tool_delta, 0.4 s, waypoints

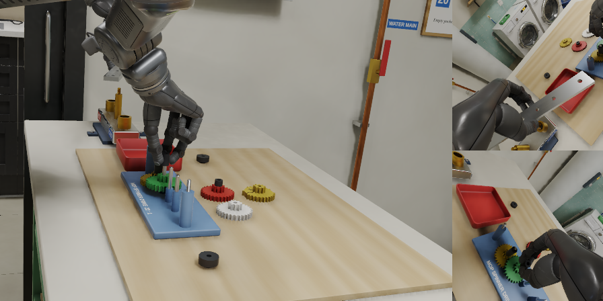R -72 270 871, 0 100 1, 64 -1 77, 5, tips 15 35 124, 24 52 126, 6 57 125, -10 43 56, -22 42 51. L -197 173 1155, 0 100 0, -100 0 -1, 23, tips 16 -27 125, 24 -64 125, 6 -65 125, -10 -43 56, -22 -42 51. Base. Camera 355, 3 28 96, 99 -10 0

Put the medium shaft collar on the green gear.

R500500517501499500495t501508498i498496499m500496498r501500500l501500500 L500500500500500500486t502479494i499512496m500508497r500500500l500500500 B500500500
